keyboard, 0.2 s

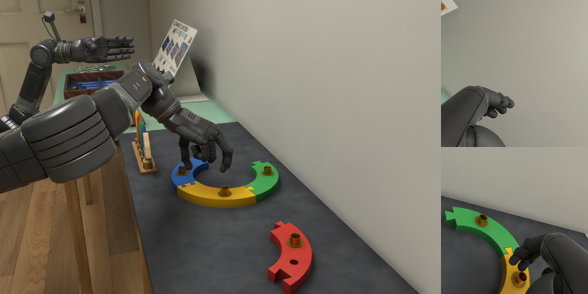R -33 383 839, 11 99 9, 97 -9 -22, 62, tips 14 8 125, 24 85 125, 6 85 125, -10 41 65, -21 39 59. L -301 182 1204, 72 -9 -69, -69 2 -72, 96, tips 15 12 123, 21 -106 124, 4 -106 125, -13 -107 122, -28 -104 102. Camera 1255, 0 38 93, 100 0 0

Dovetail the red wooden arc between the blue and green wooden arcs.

R> d27 s40 k2 q1 L> d1
